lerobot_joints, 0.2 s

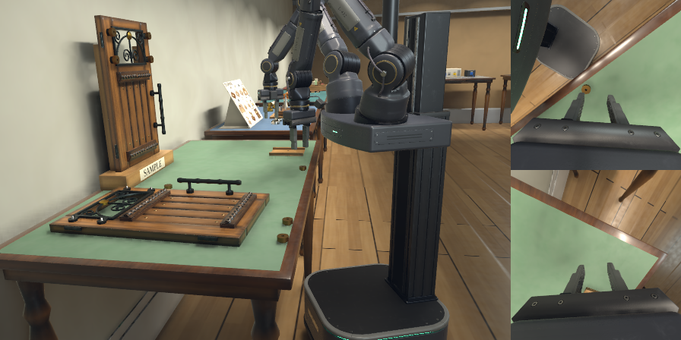R joints 63 22 12 107 -28 38 -132, 280 -521 132, 0 0 -100, -99 -16 0, 42. L joints -43 50 -7 126 -32 20 7, 286 11 98, 0 1 -100, 88 47 0, 42. Torso joints 579. Base. Camera 638 1337 385, -14 -95 -26, -99 16 -4
{"right_j1.pos": 62.8, "right_j2.pos": 22.5, "right_j3.pos": 11.7, "right_j4.pos": 107.2, "right_j5.pos": -27.7, "right_j6.pos": 37.9, "right_j7.pos": -131.8, "right_grip.pos": 38, "left_j1.pos": -43.3, "left_j2.pos": 49.9, "left_j3.pos": -7.5, "left_j4.pos": 126.1, "left_j5.pos": -31.5, "left_j6.pos": 19.6, "left_j7.pos": 6.9, "left_grip.pos": 38, "t1.pos": 579.2, "forward.pos": 0.0, "left.pos": 0.0, "turn_left.pos": 0.0}

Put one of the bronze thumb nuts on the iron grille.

{"right_j1.pos": 62.7, "right_j2.pos": 22.5, "right_j3.pos": 11.7, "right_j4.pos": 107.2, "right_j5.pos": -27.8, "right_j6.pos": 37.9, "right_j7.pos": -131.7, "right_grip.pos": 38, "left_j1.pos": -43.1, "left_j2.pos": 49.9, "left_j3.pos": -7.4, "left_j4.pos": 126.1, "left_j5.pos": -31.6, "left_j6.pos": 19.6, "left_j7.pos": 6.8, "left_grip.pos": 38, "t1.pos": 579.2, "forward.pos": -16.3, "left.pos": -15.9, "turn_left.pos": 0.0}
